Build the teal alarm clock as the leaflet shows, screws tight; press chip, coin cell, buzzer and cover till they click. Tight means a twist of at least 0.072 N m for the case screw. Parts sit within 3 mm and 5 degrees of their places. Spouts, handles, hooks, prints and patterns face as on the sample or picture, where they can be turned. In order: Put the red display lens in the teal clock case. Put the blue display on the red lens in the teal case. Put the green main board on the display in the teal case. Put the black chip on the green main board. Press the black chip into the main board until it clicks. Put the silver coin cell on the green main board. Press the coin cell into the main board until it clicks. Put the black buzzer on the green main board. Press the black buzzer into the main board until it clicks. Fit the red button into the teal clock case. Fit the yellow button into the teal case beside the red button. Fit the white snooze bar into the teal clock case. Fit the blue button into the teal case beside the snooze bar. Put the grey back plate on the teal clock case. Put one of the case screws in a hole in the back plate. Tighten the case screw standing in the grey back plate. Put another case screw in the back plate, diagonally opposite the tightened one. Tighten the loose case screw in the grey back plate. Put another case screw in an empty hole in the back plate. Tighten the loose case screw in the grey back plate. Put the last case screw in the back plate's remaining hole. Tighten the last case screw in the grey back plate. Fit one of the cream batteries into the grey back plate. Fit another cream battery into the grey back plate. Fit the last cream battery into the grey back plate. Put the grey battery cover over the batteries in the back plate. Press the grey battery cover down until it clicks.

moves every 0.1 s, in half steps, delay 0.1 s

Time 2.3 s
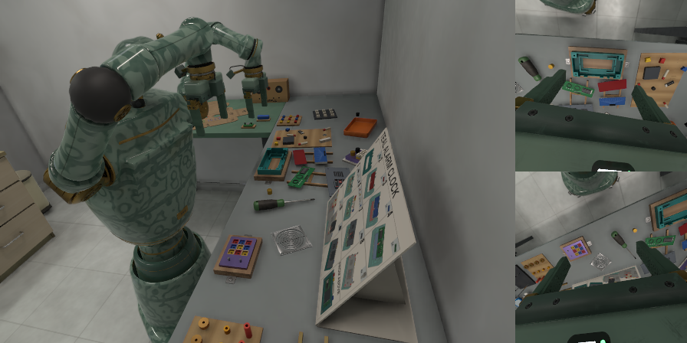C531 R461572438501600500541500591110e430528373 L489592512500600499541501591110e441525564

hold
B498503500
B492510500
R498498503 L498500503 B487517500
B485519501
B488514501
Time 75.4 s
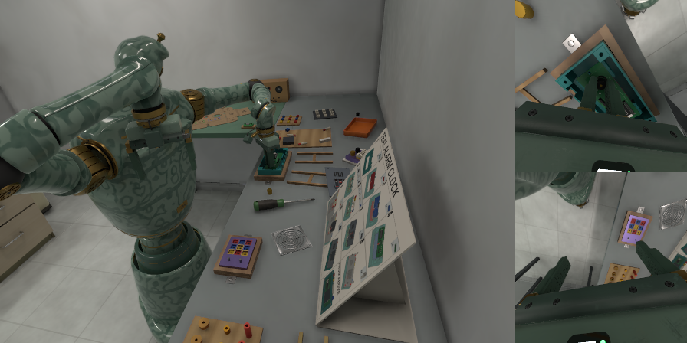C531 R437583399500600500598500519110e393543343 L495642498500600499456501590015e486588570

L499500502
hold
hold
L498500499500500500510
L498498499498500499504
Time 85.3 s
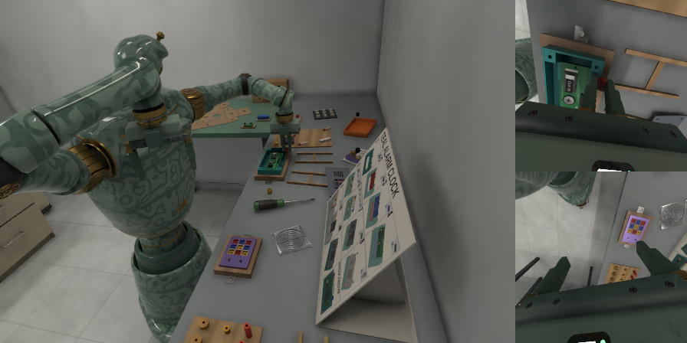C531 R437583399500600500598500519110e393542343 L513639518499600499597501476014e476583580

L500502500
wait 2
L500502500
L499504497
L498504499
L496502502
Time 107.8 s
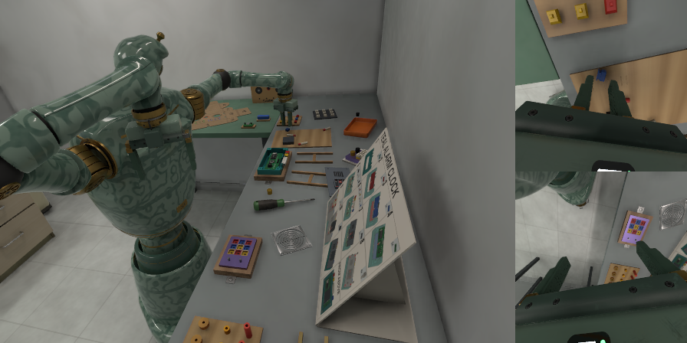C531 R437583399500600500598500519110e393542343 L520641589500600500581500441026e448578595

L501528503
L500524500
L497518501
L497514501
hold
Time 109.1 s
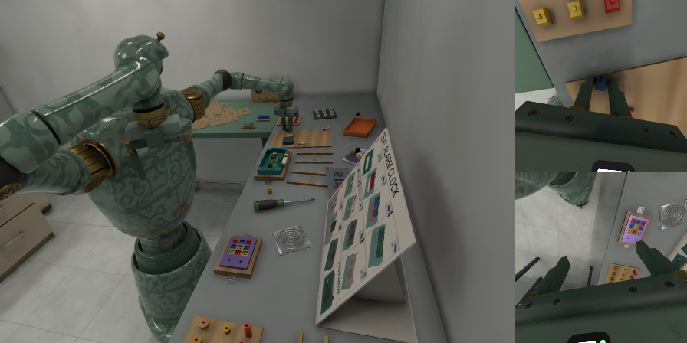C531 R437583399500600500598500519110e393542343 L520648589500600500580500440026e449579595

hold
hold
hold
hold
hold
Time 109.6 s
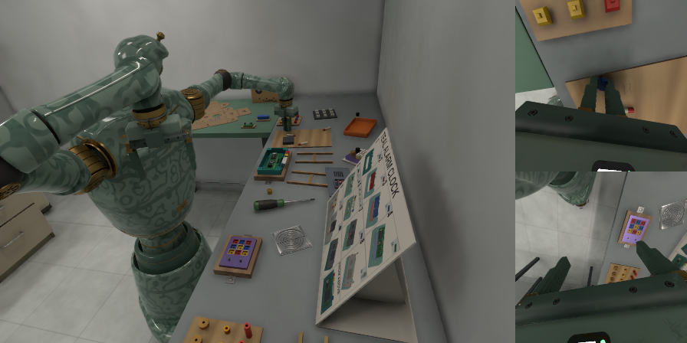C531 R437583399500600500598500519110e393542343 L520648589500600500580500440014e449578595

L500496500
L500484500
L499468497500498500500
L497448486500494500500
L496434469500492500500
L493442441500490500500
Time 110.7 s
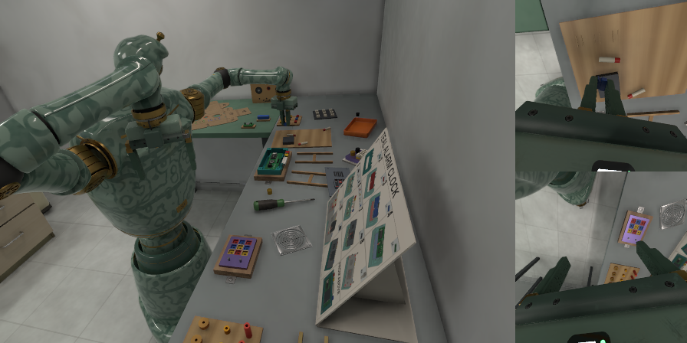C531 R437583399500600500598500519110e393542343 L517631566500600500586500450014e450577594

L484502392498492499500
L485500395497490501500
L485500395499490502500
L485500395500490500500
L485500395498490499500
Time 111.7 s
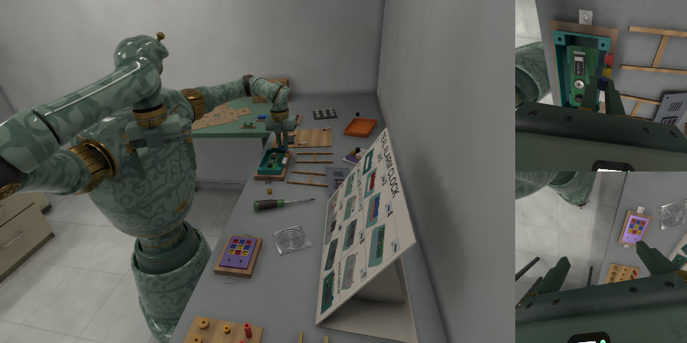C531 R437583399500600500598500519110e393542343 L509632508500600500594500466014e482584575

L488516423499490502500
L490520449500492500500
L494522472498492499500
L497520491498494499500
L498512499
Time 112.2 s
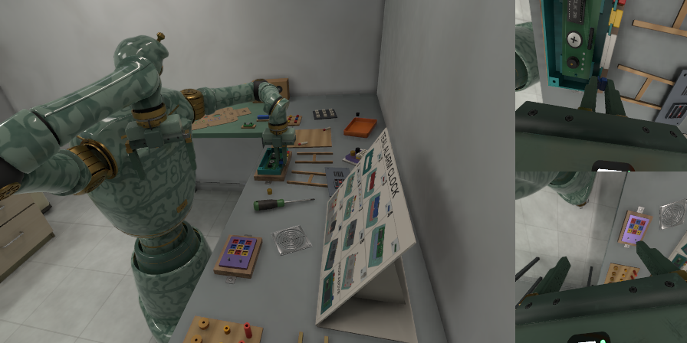C531 R437583399500600500598500519110e393542343 L506636490500600500596500474014e493586561

hold
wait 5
L499498502
hold
L500498500
hold
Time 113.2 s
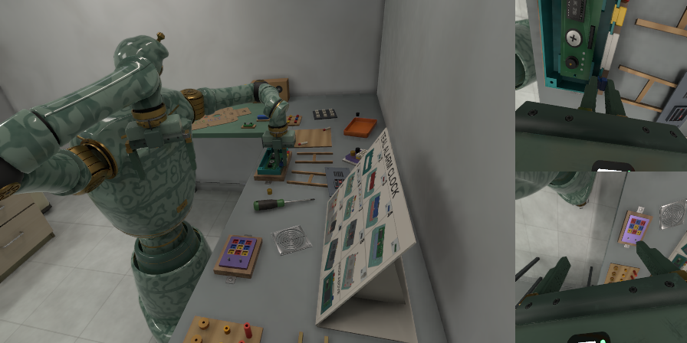C531 R437583399500600500598500519110e393542343 L506638490500600500597500475014e493587561

hold
L500502500
L499504502499498502500
hold
L500502500
L500502500
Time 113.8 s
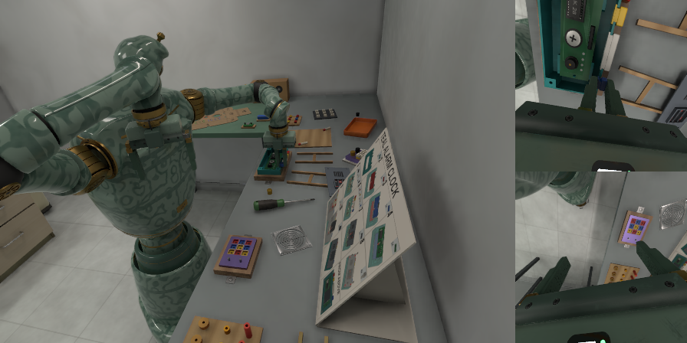C531 R437583399500600500598500519110e393542343 L506638490499600500597500476014e492588561

hold
L499500502
hold
L498500499
L499500497
L498502499
hold
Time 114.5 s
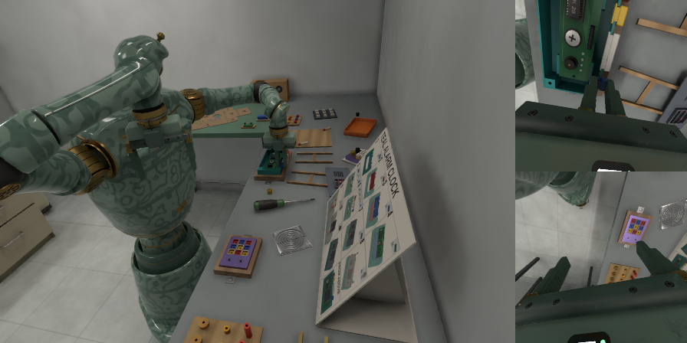C531 R437583399500600500598500519110e393542343 L506639490499600500597500476014e493588561

hold
hold
L500500500
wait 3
L500504500
L500510500
L500512500
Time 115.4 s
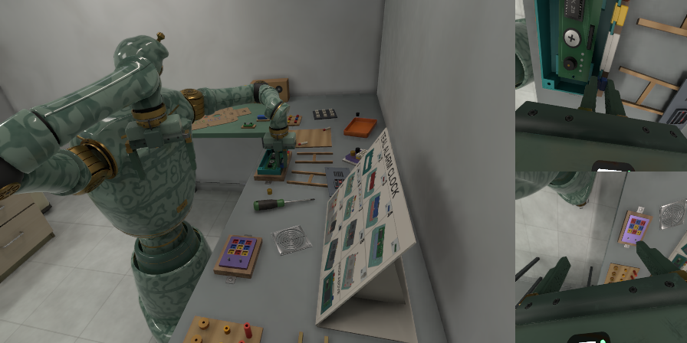C531 R437583399500600500598500519110e393542343 L506640490499600500597500476014e492588561

L500510500500500500510
L499504502500500500506
hold
hold
hold
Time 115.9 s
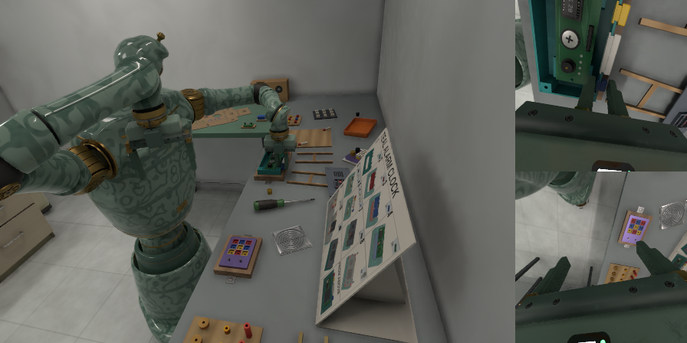C531 R437583399500600500598500519110e393542343 L506642490499600500597501476020e492589561

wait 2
L500486500
L500470500
L498454499
L498442499
L500446500
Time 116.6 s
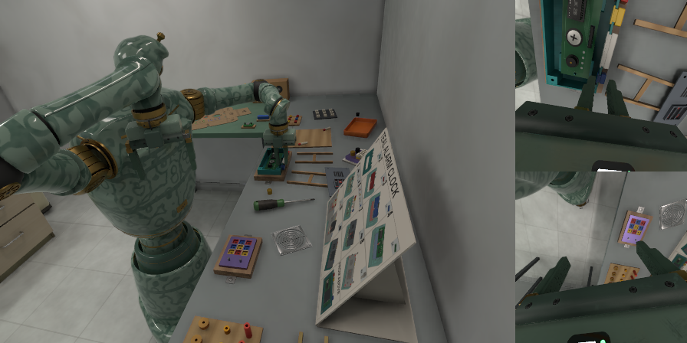C531 R437583399500600500598500519110e393542343 L506635490499600500597500476020e493586561

L500460500
L500478500
hold
hold
hold
B501499500
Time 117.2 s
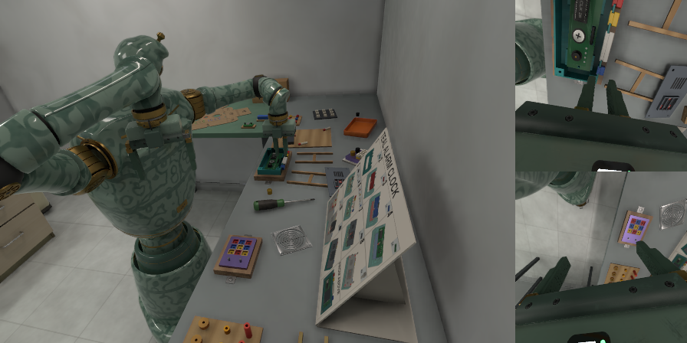C531 R437583399500600500598500519110e393542343 L506627490499600500597501476020e493582561

B502497500
B505493500
B508489500
B511486501
B513483501
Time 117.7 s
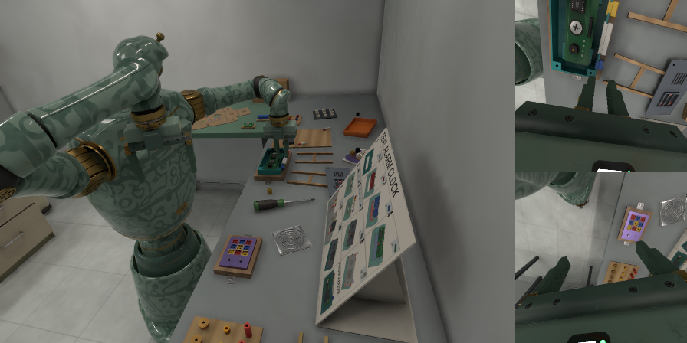C531 R438583395500600500598500519110e394542340 L507627486499600500597500476020e494582557

B515480501
B517477501
B519474501
B521472501
B523470501
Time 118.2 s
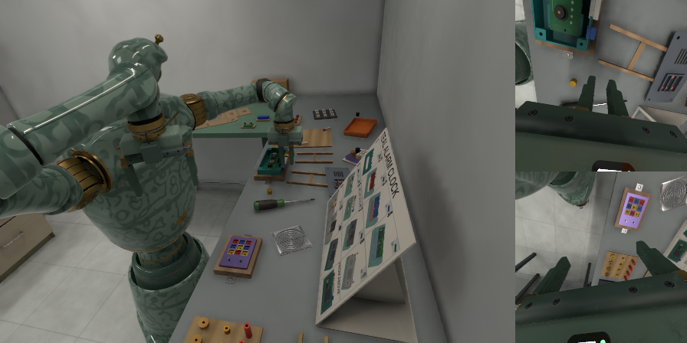C531 R441583380500600500598500519110e398542326 L511627471499600500597501476020e497582543

B524468501
B525467501
B525467501
B525466502
B525466502
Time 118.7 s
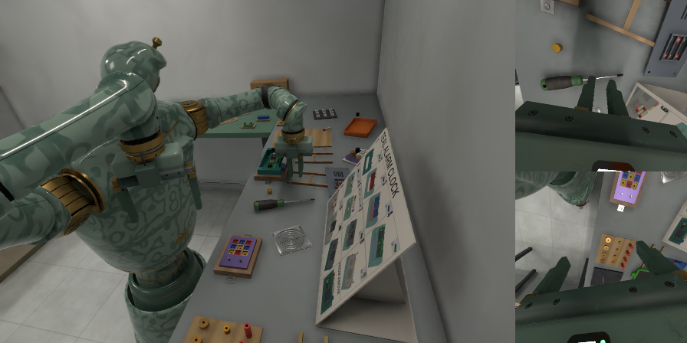C531 R447583358500600500598500520110e404542304 L516627450499600500597501476020e502582522

B525467501
B526467501
B524468501
B523470501
B522471501
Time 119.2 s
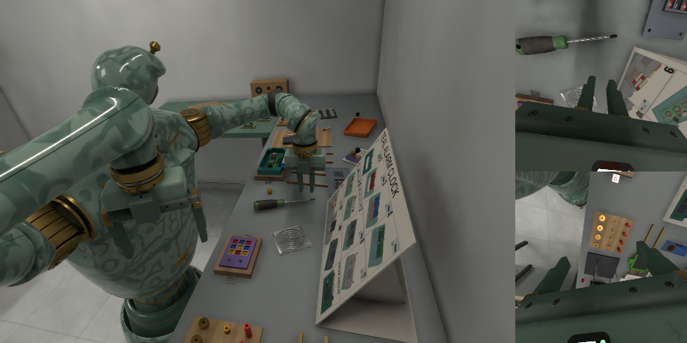C531 R453583336500600500598500520110e410542282 L521628428499600500597501477020e506582501

B520473501
B518476501
B516479501
B513482501
B511485501
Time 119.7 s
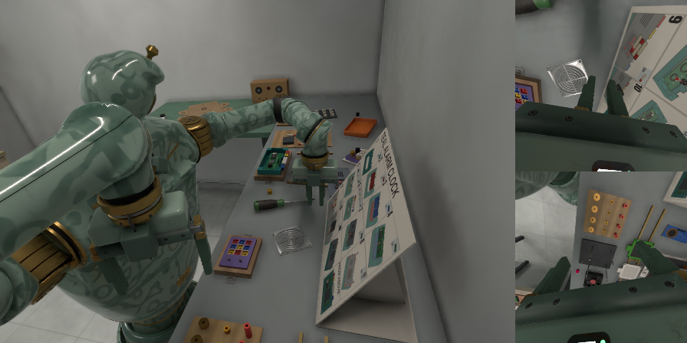C531 R457583320500600500598500521110e414542265 L525627412499600500597501477020e510582484

B509488501
B506492500
B504495500
hold
hold
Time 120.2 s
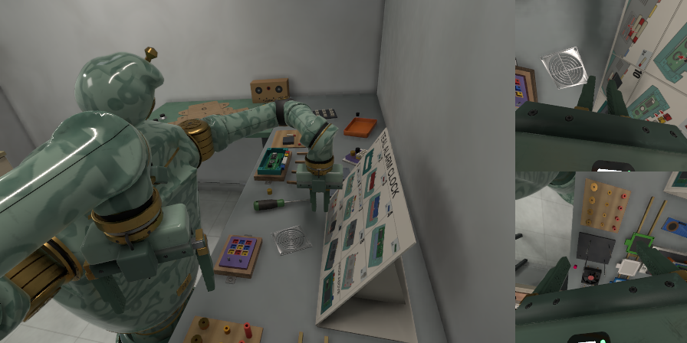C531 R459583314500600501598500521110e416542257 L526627407499600500597501477020e512582477

hold
hold
hold
L503488507502498501537
L507476519502494504500
L516474541503492507500
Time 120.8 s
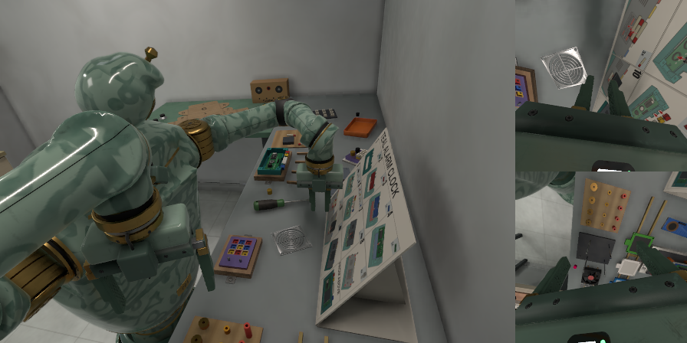C531 R459583314500600500598500521110e416542257 L527627407499600500598501478041e512581477

L526480562504494505500
L534486579504494505500
L541494588504492505500
L543498592504492505500
L541500591504494505500
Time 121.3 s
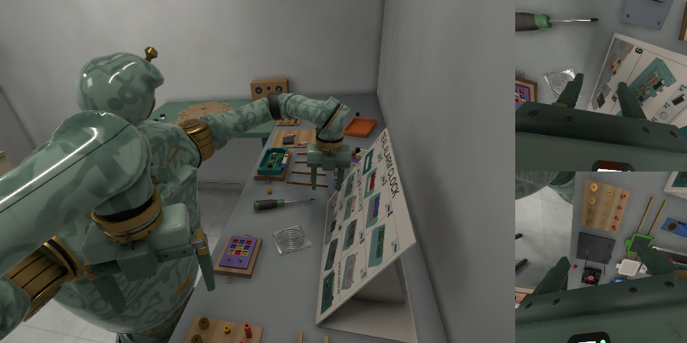C531 R459583314500600500598500521110e416542257 L535622425494600502599507485057e505579486

L541498591503496502500
L541498591503496502500
L542502594
L543508592
L540522585
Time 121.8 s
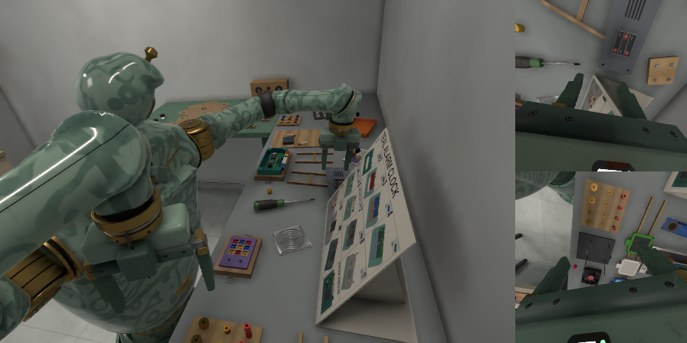C531 R459583314500600500598500521110e416542257 L547622450490599503599510489057e498580494

L534536572
L524544551
L511544526
L503534509
L501522503
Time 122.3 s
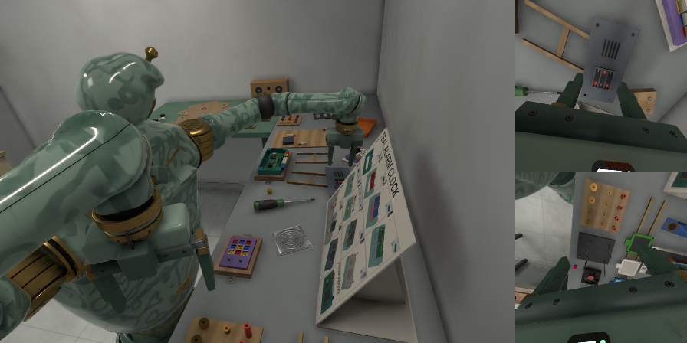C531 R459583314500600500598500521110e416542257 L554632466490599503599510489057e495582496

L500512500
hold
hold
hold
hold
hold
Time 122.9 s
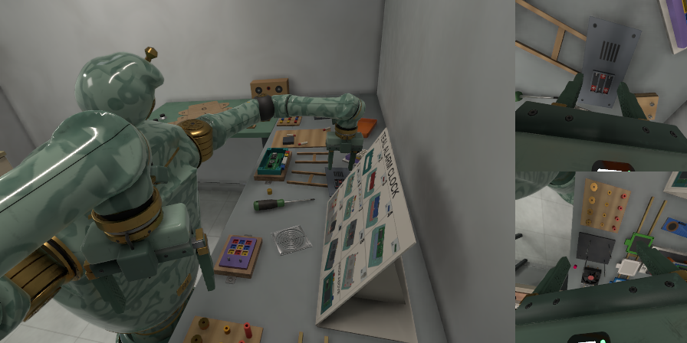C531 R459583314500600500598500521110e416542257 L555635467491600504599510489057e495583496

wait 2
L501518491
L504536483497500501500
L500544488
L498542496
L496532500
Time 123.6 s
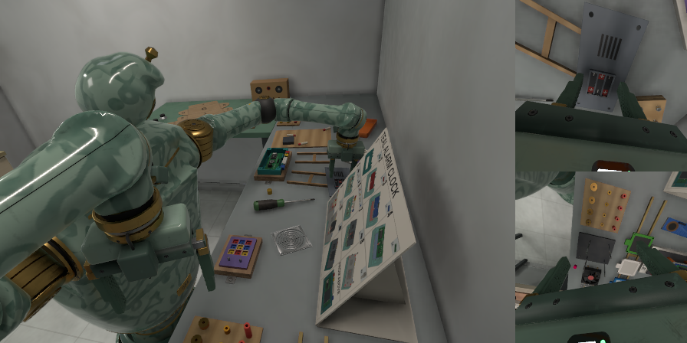C531 R459583314500600500598500521110e416542257 L555643464490599503599510489057e496585495

L497522501
L497510501
hold
L499498502
hold
hold
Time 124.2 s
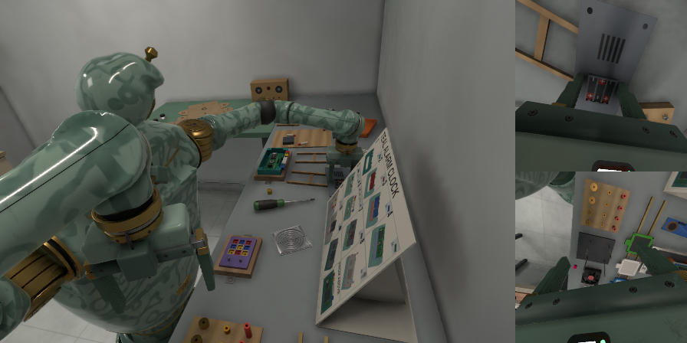C531 R459583314500600500598500521110e416542257 L555647464490600503599510490057e496586495

hold
L500498500500500500480
hold
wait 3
L497500501498500499492
L498492499
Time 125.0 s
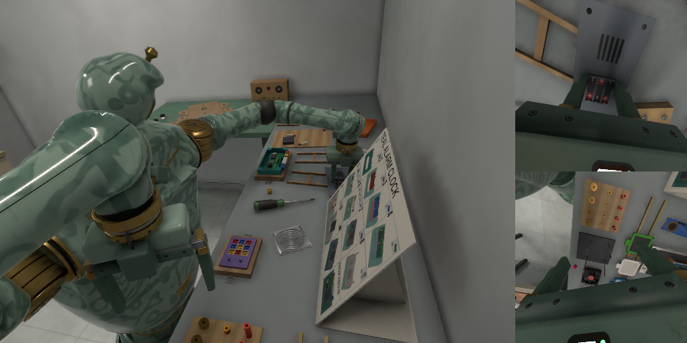C531 R459583314500600500598500521110e416542257 L555647464491600502599510490045e496586495

L500476500
L497452505500502500500
L489430510499504497500
L472424525499504497500
L450434544499504497500
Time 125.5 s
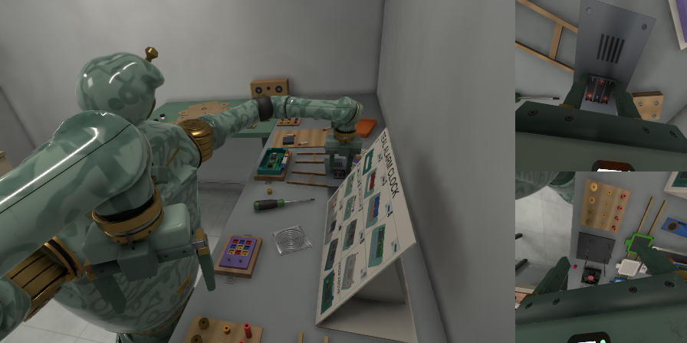C531 R459583314500600500598500521110e416542257 L553635466493600502599508487045e494584497

L435456560498504499500
L424478570498504499500
L420492572498506499500e402484544
L419496574498506499500e401490536
L422498573500506500500
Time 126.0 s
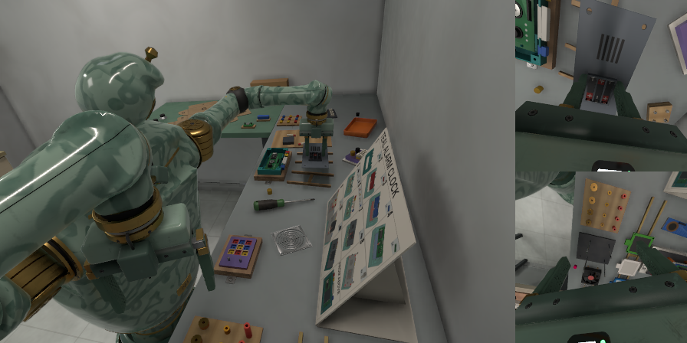C531 R459583314500600500598500521110e416542257 L534627483496600501598505483045e472578508

L419500574501504498500
L420502572499504497500e399500513
L420504572499504497500e399508506
L433510564500506500500e419512500
L450518548500506500500e440518497
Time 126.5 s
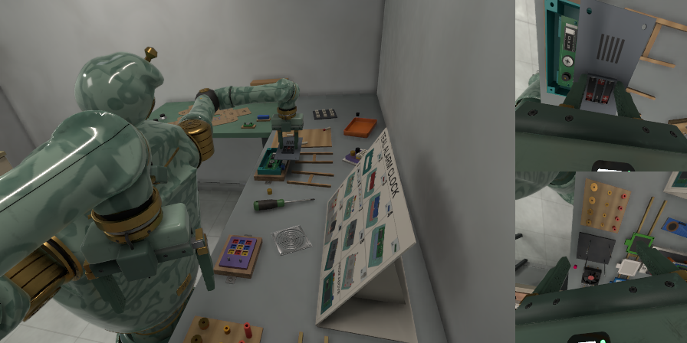C531 R459583314500600500598500521110e416542257 L513628503499600501598501478045e445577513

L469522530499504497500
L484522514
L493516503501502498500
hold
hold
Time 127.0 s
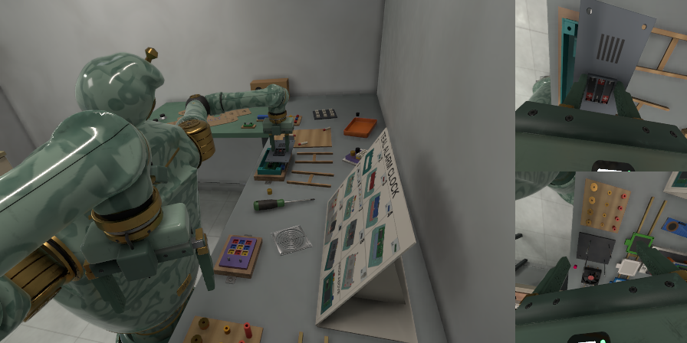C531 R459583314500600500598500521110e416542257 L507634508500600501597500475045e435581512

hold
hold
hold
L501498503
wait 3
L492500495
